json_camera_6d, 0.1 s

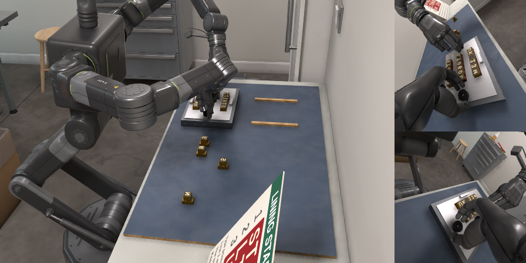R 31 -66 1433, 5 83 55, -33 -51 80, 32, tips 15 23 124, 24 70 126, 6 71 125, -10 40 66, -21 39 60. L 67 -169 1587, 5 83 55, -6 -55 84, 32, tips 15 -23 124, 24 -71 125, 6 -71 126, -10 -40 66, -21 -39 60. Base. Camera 1670, -5 -83 -55
{"right": {"position": [0.031, -0.066, 1.433], "rotation": [-0.943, 0.219, -0.249, -0.328, -0.507, 0.797], "gripper": 0.032, "thumb": [0.015, 0.023, 0.124], "index": [0.024, 0.070, 0.126], "middle": [0.006, 0.071, 0.125], "ring": [-0.010, 0.040, 0.066], "little": [-0.021, 0.039, 0.060]}, "left": {"position": [0.067, -0.169, 1.587], "rotation": [-0.997, 0.075, -0.028, -0.065, -0.546, 0.835], "gripper": 0.032, "thumb": [0.015, -0.023, 0.124], "index": [0.024, -0.071, 0.125], "middle": [0.006, -0.071, 0.126], "ring": [-0.010, -0.040, 0.066], "little": [-0.021, -0.039, 0.060]}, "base": [0.000, 0.000, 0.000]}

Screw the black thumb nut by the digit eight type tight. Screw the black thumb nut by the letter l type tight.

{"right": {"position": [0.033, -0.066, 1.434], "rotation": [-0.806, 0.357, -0.472, -0.590, -0.422, 0.689], "gripper": 0.032, "thumb": [0.015, 0.023, 0.124], "index": [0.024, 0.070, 0.126], "middle": [0.006, 0.070, 0.125], "ring": [-0.010, 0.040, 0.066], "little": [-0.021, 0.039, 0.060]}, "left": {"position": [0.066, -0.168, 1.587], "rotation": [-0.934, 0.230, -0.272, -0.353, -0.500, 0.790], "gripper": 0.032, "thumb": [0.015, -0.024, 0.124], "index": [0.024, -0.070, 0.125], "middle": [0.006, -0.071, 0.126], "ring": [-0.010, -0.040, 0.066], "little": [-0.021, -0.039, 0.060]}, "base": [0.000, 0.000, 0.000]}
